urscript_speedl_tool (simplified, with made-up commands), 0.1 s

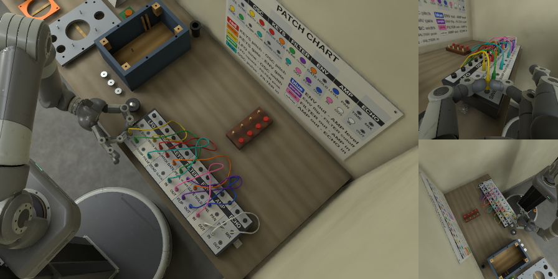R -288 1106 400, 89 21 -41, -41 -1 -91, 3, tips 0 -15 158, 30 95 176, 0 11 161, -30 102 174. Base. Camera 1184, -2 95 32, 100 2 0

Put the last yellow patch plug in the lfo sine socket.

speedl(in_tool([-0.008, 0.000, 0.000, 0.00, -0.16, -0.01]), a=5)
rq_move(255)
set_thumb([0.000, 0.020, -0.010])
set_index([0.000, 0.000, 0.000])
set_middle([0.000, -0.030, -0.020])
set_ring([0.000, 0.000, 0.000])
set_base([0.000, 0.000, 0.00])
